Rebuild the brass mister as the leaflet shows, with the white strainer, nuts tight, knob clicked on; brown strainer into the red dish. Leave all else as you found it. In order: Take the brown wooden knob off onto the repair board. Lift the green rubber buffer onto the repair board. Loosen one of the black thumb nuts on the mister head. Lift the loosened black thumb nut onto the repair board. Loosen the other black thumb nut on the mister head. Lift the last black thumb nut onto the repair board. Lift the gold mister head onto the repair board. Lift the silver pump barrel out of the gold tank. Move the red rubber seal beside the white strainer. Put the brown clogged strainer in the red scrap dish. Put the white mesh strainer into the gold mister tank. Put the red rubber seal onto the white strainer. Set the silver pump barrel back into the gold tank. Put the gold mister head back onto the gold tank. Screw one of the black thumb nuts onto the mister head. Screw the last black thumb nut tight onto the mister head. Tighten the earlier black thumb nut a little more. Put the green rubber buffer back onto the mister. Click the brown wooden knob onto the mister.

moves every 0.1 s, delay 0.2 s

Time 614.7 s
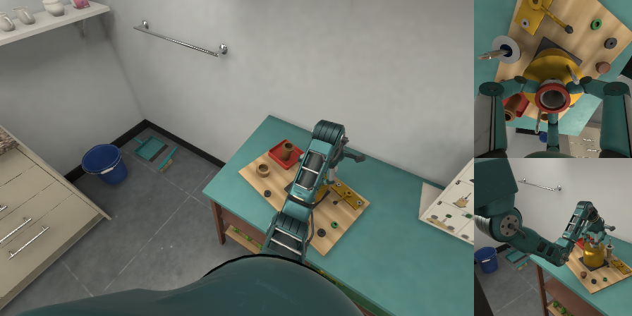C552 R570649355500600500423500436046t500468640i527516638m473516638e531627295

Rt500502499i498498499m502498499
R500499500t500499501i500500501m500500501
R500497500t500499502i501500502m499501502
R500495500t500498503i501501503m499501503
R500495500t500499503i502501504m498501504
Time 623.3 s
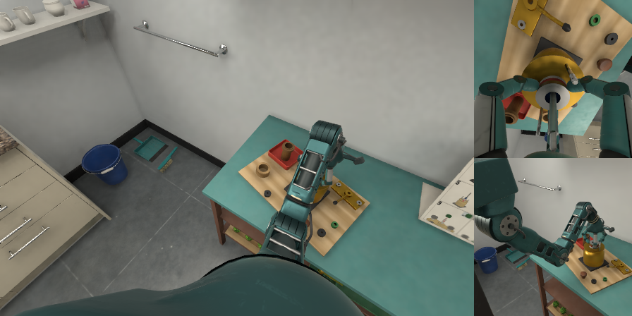C552 R569649355500600500420500440051t500466643i529517642m471517642e530628295

Rt500495503i504502504
Rm498501501
Ri501501500
R500498500
R500489500t500500499
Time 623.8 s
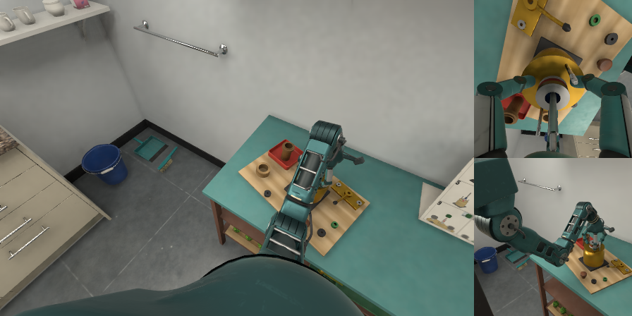C552 R569649355500600500420500440064t500459649i535520648m465520649e530628295

R501478500t500502497i498499496m502499496
R503463501t500506493i493496489m507496489
R507454503t500512489i490494490m510494489
R514455506t500509494i500500501m500500501
R522466507500501500500t500502500i498499501m502499502
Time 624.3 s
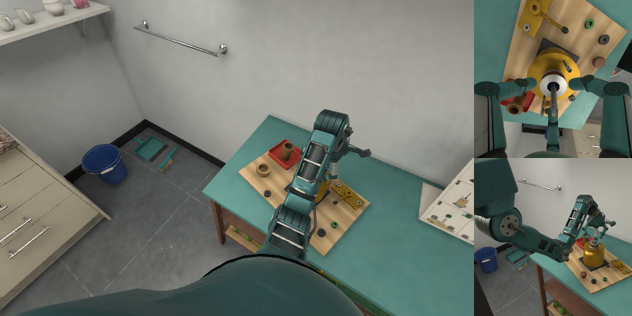C552 R570638355500600500420500440053t500464644i530517641m470517641e532624299

R529490508t500495502i498499497m502499497
R534514506500502500500t500498496i498499494m501499494
R541533502t500502496i499500497m500500496
R545541497500502500500t500504497i498499499m502499499
R545546490
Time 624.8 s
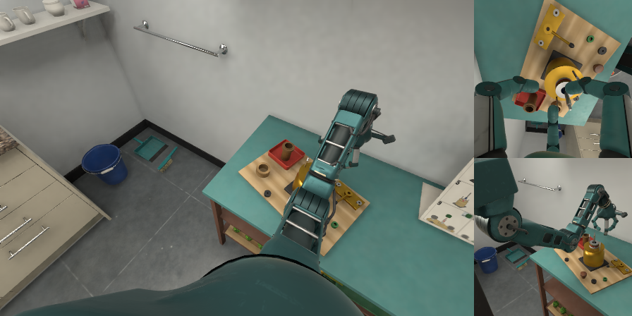C552 R584631358500600500418499442046t500467638i526515637m473515637e541613304

R541549486501502499500t500502500
R534553483
R526553484501501499500t500501500
R517544488501501499500
R509531493
